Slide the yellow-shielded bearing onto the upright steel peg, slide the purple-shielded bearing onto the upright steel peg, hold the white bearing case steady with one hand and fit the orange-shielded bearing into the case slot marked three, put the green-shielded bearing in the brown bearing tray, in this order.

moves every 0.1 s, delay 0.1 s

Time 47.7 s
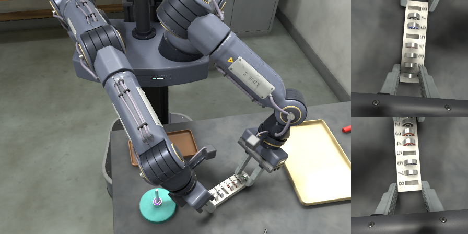C547 R521679344544589511557481420040e458607405 L546677360468592478443500582031e505582404

L499499501
hold
hold
R499500502
hold
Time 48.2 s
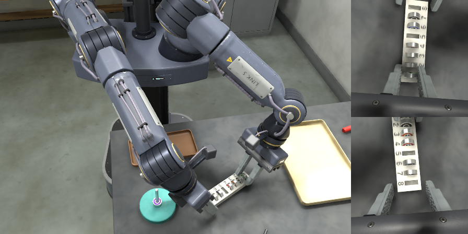C547 R521679344544589511557481420054e458607405 L546677360468592478443500582026e504582404

hold
hold
hold
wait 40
R498497501 L499497501
R495493500 L499494501
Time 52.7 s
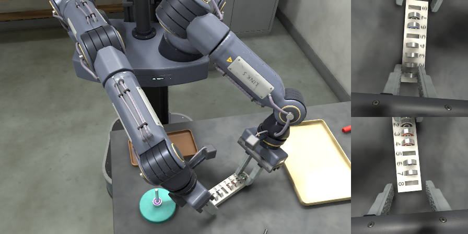C547 R521679344544589511557481420054e458607405 L546677360468592478443500582026e504582404

R489486498 L499487501
R483479495 L497479502499499501500
R479472495 L489475506498498503500
R476466496 L475473512495496505500e485477517
R472460499 L462476519492493508500e478472524
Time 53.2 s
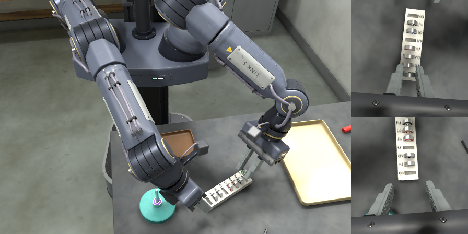C547 R514669341544589510557481420054e453597404 L543668361466591475441500581020e501574410

R470456502 L454483523490492509500e478472527
R470454504 L451491525490492510500e480476527
R471456504 L450495525491492510500e481481526
R474462503 L448498525491492511500e482485524
R482473502 L448501525490492510500e481490520
